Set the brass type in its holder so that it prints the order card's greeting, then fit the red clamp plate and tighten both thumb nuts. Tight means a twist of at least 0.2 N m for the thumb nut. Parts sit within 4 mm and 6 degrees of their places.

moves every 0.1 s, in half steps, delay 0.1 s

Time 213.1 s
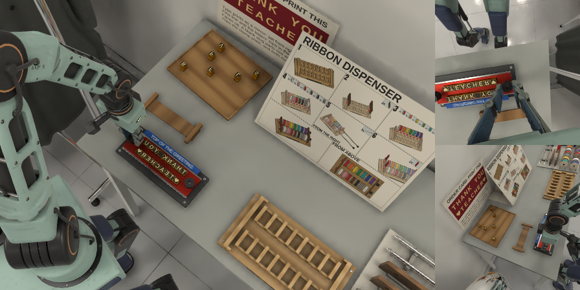C567 R451765372501600501421500561025e426620331

R499500494500616502500
R499500494500614502500
R499500496500614500500e462510512
R499500496500616500500
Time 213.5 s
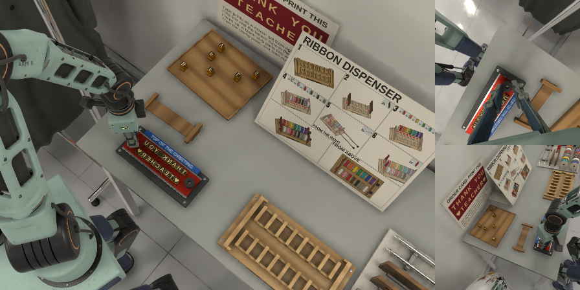C567 R451765372501600501496499600025e420621333

R499500496500614500500
R499500496500614500500e455516513
R498500498500614500500
R498500498500616500500
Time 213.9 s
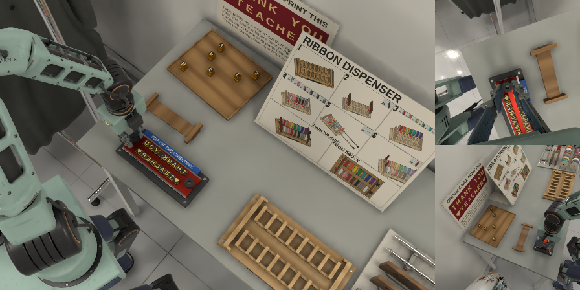C567 R450765371501600500573499568025e411624336

R500500498502616500500
R500500498500612500500
R500500498500614500500e446532517
R502500498500614500500
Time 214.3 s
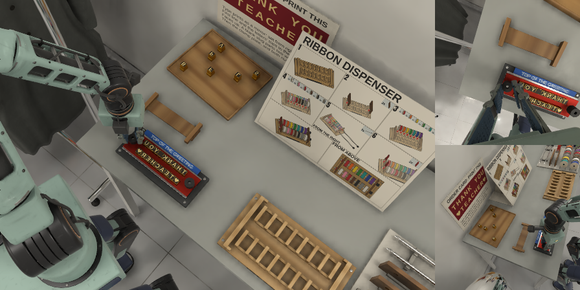C567 R450765371500600501599500488025e402628339

R502500498500612500500
R502500498500608500500
R502500498500568498500
hold
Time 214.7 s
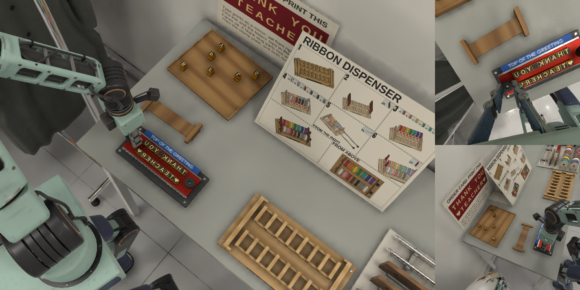C567 R450765371500600501561501421025e392635343

R504500499498504500500
R504500499498500500500
hold
R504500499500498498510
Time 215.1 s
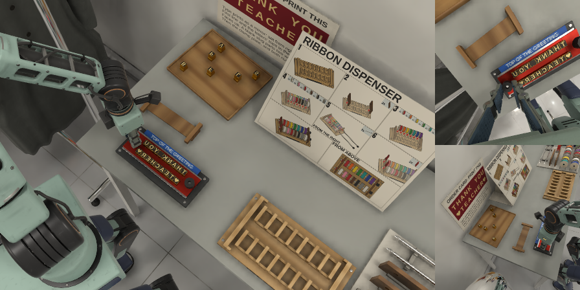C567 R450765371500600501557501418025e390636343

R504500499500498498509
hold
hold
R500500500498492500500
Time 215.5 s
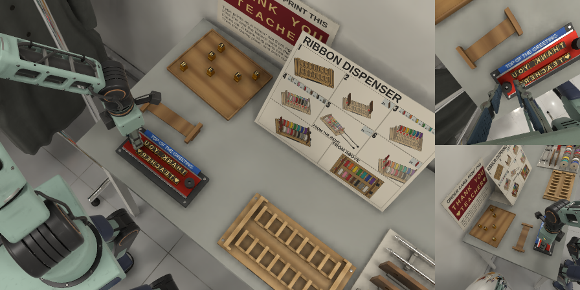C567 R450765371501600501557500418034e390636343

R500500498498452500500
R498500500500408500500
R500500500500388500500e543468485
R500500500498384500500
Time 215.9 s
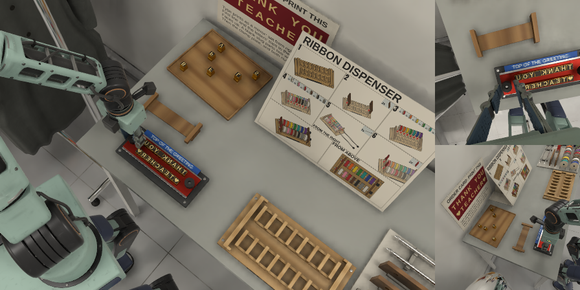C567 R450765371501600501588500452034e394633342

R500500500498384500500
R500500500500386500500
R500500500500384500500
R500498500500386500500
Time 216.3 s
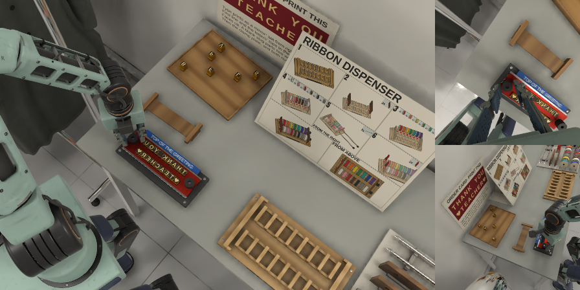C567 R450765371501600501593499537034e405627339

R500498500498386500500
R500500500498384500500e536488490
R500500500500386500500
R500500500500386502500
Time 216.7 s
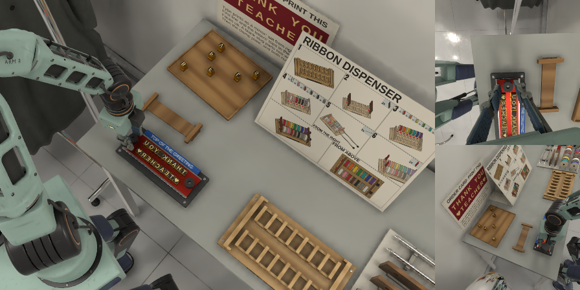C567 R450765371501600500531499595034e414623335

R500498500498386502500
R500500500498388500500
R500500500500386500500
R500500500500386500500e526494492
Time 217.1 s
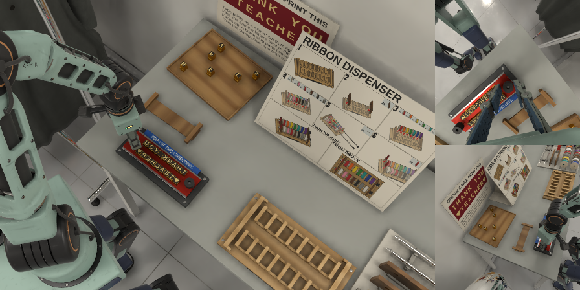C567 R450765371501600500448500585034e422621333

R500500500500384500500
R498500500500384500500
R500500500498384500500
R500500500498386500500
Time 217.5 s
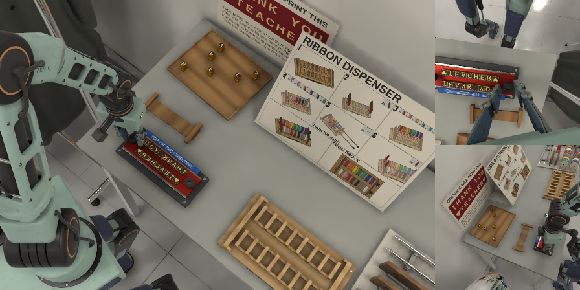C567 R450765371501600501401501515034e428620331

R500500500500386500500
R500500500500386500500
R500500500500386500500e519500493
R500500502500386500500
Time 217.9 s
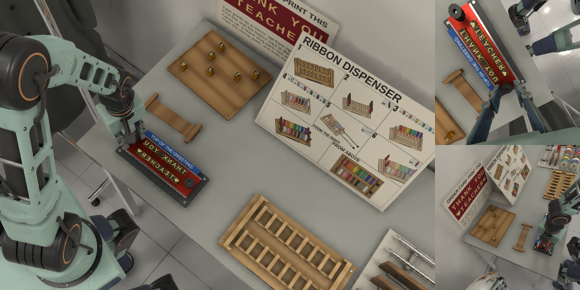C567 R450765371501600501425501434034e434619329

R498500500498384500500
R500498500498394500480
R500500500500434500500
R500500500500476500500
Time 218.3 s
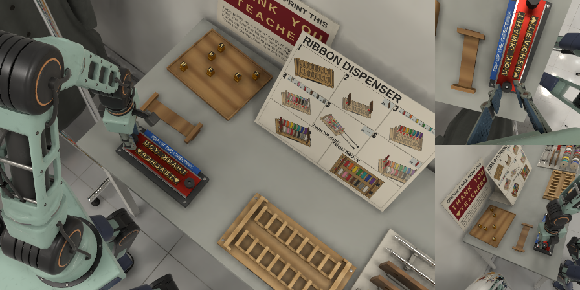C567 R450765371501600500495500400029e439619328

hold
hold
hold
R499500496500510500500
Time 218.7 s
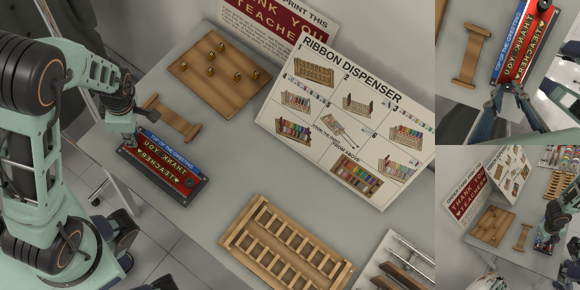C567 R451765372501600501500501400025e440619327

R499500496500548500500
R499500496500588502500
R499500496500604502500
R499500496500610500500
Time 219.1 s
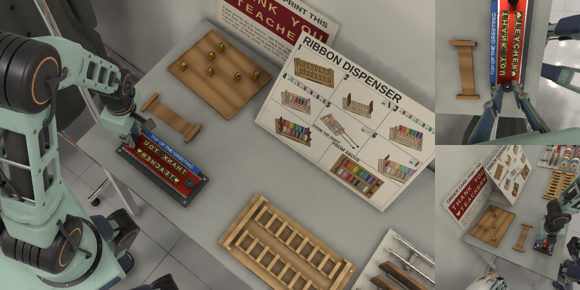C567 R451765372501600501458501409025e438619328

R499500496500612500500e468500509
R499500496500612500500
R501500496500612500500
R501500496500612500500
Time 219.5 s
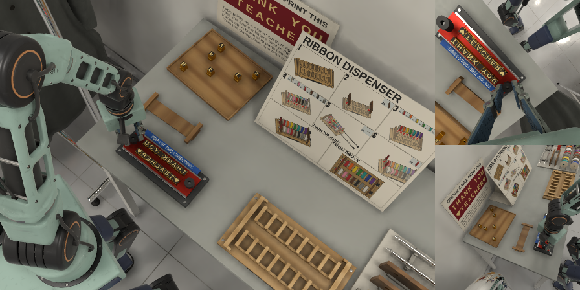C567 R450765372501600501405501468025e433619330

R501500496500612500500
R501500496500612500500
R501500496500610500500
R501500496500610500500
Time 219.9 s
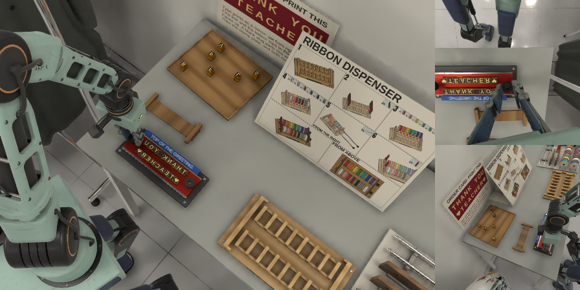C567 R450765372501600501412501548025e427620331

R501500496500612500500e466506511
R501500496502612500500
R501500496502610500500
R501500496500610500500
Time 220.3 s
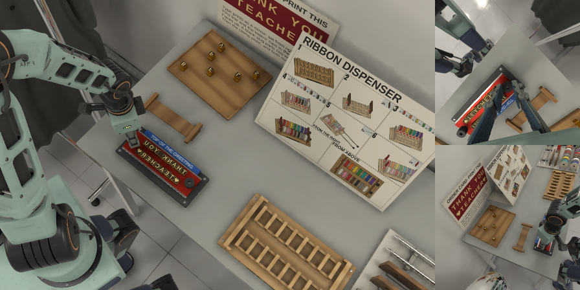C567 R450765372501600501475500597025e421621333

R501500496500612500500e462512512
R501500496500612500500
R501500496500612500500
R501500496500610500500
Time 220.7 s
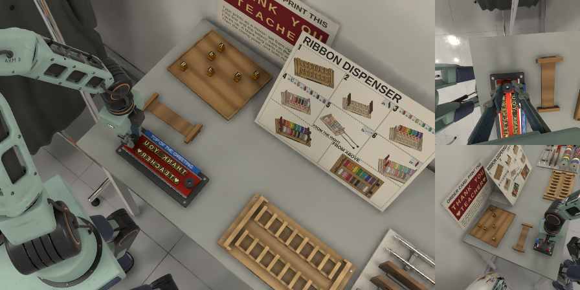C567 R450765372500600500554499584025e414623336

R501500496500610500500e453520513
R501500496500612500500
R501500496500610498500
R501500496500602498500
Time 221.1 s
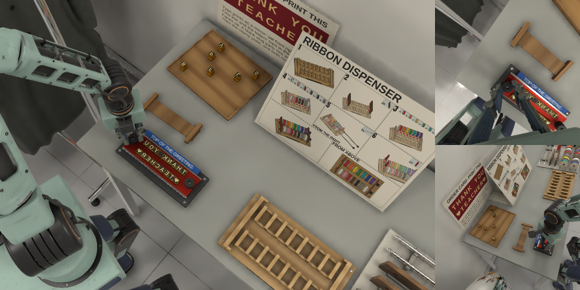C567 R450765372500600501598500519025e405627339

R501500496500566500500
R501500496500526500500
hold
hold
